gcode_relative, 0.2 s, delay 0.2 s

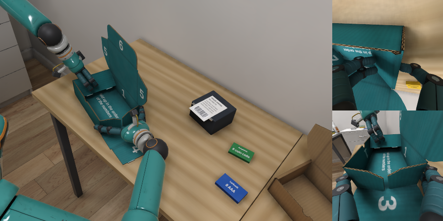R 509 -39 39, 9 95 -31, 100 -10 1, 126, tips 0 -86 139, 12 79 143, -12 79 144. L 510 163 48, 39 -24 -89, 17 97 -19, 42, tips 0 30 129, 12 -30 132, -12 -28 131. Base. Camera 168 -622 768, 48 51 -71, 78 -62 8

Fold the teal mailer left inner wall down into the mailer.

T1 M100 (thumb) 0.0 1.1 0.8
T1 M100 (index) 0.0 -2.0 0.9
T2 G91 G1 X-0.9 Y0.8 Z-3.6 A0.4 B-0.6 C0.0 S24.0
